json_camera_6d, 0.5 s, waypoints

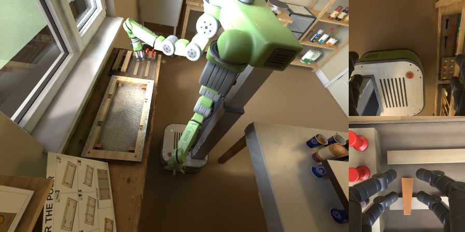R -249 -457 1246, 17 57 81, -4 82 -57, 25, tips 18 -21 146, 18 20 146, -18 22 146, -18 -21 146. L -9 358 1055, -14 56 82, -98 -21 -2, 126, tips 18 74 147, 18 -74 147, -18 -74 147, -18 74 147. Base. Camera 1636, 14 -56 -82
{"right": {"position": [-0.249, -0.457, 1.246], "rotation": [0.985, -0.059, -0.164, -0.045, 0.822, -0.568], "gripper": 0.025, "thumb": [0.018, -0.021, 0.146], "index": [0.018, 0.020, 0.146], "middle": [-0.018, 0.022, 0.146], "ring": [-0.018, -0.021, 0.146]}, "left": {"position": [-0.009, 0.358, 1.055], "rotation": [-0.162, 0.800, -0.577, -0.977, -0.213, -0.022], "gripper": 0.126, "thumb": [0.018, 0.074, 0.147], "index": [0.018, -0.074, 0.147], "middle": [-0.018, -0.074, 0.147], "ring": [-0.018, 0.074, 0.147]}, "base": [0.000, 0.000, 0.000]}

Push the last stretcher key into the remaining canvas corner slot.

{"right": {"position": [-0.230, -0.471, 1.225], "rotation": [0.969, -0.101, -0.224, -0.045, 0.822, -0.568], "gripper": 0.027, "thumb": [0.018, -0.022, 0.146], "index": [0.018, 0.021, 0.146], "middle": [-0.018, 0.022, 0.147], "ring": [-0.018, -0.021, 0.146]}, "left": {"position": [-0.009, 0.358, 1.055], "rotation": [-0.162, 0.802, -0.575, -0.977, -0.213, -0.023], "gripper": 0.126, "thumb": [0.018, 0.074, 0.147], "index": [0.018, -0.074, 0.147], "middle": [-0.018, -0.074, 0.147], "ring": [-0.018, 0.074, 0.147]}, "base": [0.000, 0.000, 0.000]}
